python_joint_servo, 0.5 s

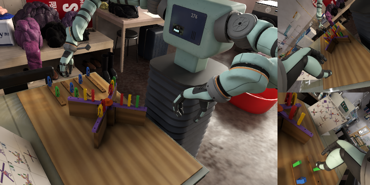R joints 69 76 -98 93 95 -19 8, 501 -333 168, 0 1 -100, 87 49 1, 15, tips 13 20 104, 13 59 105, 5 36 62. L joints 38 87 -33 103 142 -78 -28, 417 336 340, 0 -1 -100, -34 94 0, 31, tips 12 -18 104, 18 -61 105, 4 -62 105. Torso joints 359. Base. Camera 831 577 703, -56 -62 -55, -78 62 9
right.servo_j([1.212, 1.319, -1.717, 1.624, 1.654, -0.331, 0.140])
right.gripper.move(0.015)
right.move_thumb(0.013, 0.020, 0.104)
right.move_index(0.013, 0.059, 0.105)
right.move_middle(0.005, 0.036, 0.062)
left.servo_j([0.666, 1.521, -0.570, 1.794, 2.471, -1.368, -0.496])
left.gripper.move(0.031)
left.move_thumb(0.012, -0.018, 0.104)
left.move_index(0.018, -0.061, 0.105)
left.move_middle(0.004, -0.062, 0.105)
torso.move(0.359)
base.move(0.000, 0.000, 0.000)

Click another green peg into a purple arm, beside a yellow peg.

right.servo_j([1.057, 1.138, -1.579, 1.372, 1.036, -0.497, 1.102])
right.move_index(0.013, 0.058, 0.105)
left.servo_j([0.666, 1.524, -0.568, 1.795, 2.474, -1.369, -0.496])
left.move_index(0.018, -0.060, 0.105)
